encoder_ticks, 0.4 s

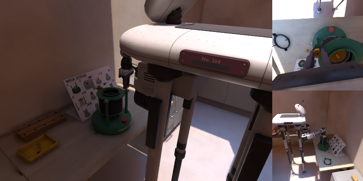R joints 101 97 -75 127 -75 97 -162, 541 -219 256, 1 0 -100, -18 98 0, 23. Torso joints 690. Base. Camera -98 585 725, 52 -74 -44, -81 -59 3
3192,3157,1190,3489,1190,3149,202,23,690,0,0,2048

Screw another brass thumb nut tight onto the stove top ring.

3193,3153,1183,3492,1182,3145,201,0,690,0,0,2048
